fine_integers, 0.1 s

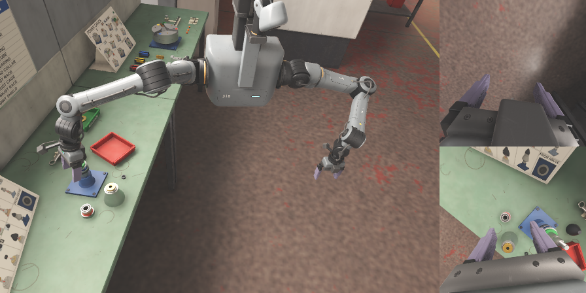R 415 -687 1136, 14 -19 -97, -78 -63 1, 70. L 298 443 917, 0 0 -100, 0 -100 0, 94. Base. Camera 1147 -259 2043, -68 12 -72, 9 99 8
41475,-68669,113562,27182,-12907,3235,6993,29764,44349,91700,31413,-3,-2,9400,0,0,0

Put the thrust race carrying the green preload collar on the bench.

37301,-69612,115125,24464,-15662,4076,6993,29760,44387,91722,31416,-3,0,9400,1,-7,5
